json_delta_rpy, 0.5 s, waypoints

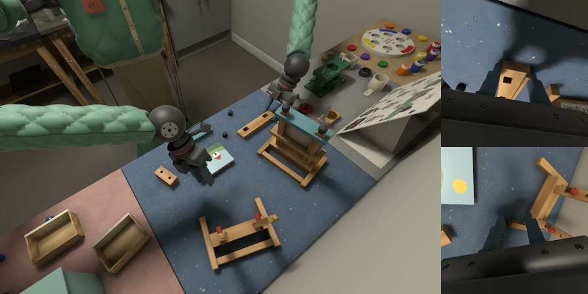R 770 103 125, 41 22 -88, 70 55 46, 34. L 545 469 17, 13 -44 -89, 96 28 0, 44. Camera 1037 70 691, -52 17 -83, 38 92 -4

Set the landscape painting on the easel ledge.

{"right": {"position": {"x": -7.6, "y": 2.7, "z": 0.5}, "rotation": {"roll": 0.4, "pitch": 1.4, "yaw": -1.4}}, "left": {"position": {"x": -0.4, "y": -0.2, "z": 12.1}, "rotation": {"roll": -0.1, "pitch": 0.1, "yaw": 0.0}, "grip": 0.30}}
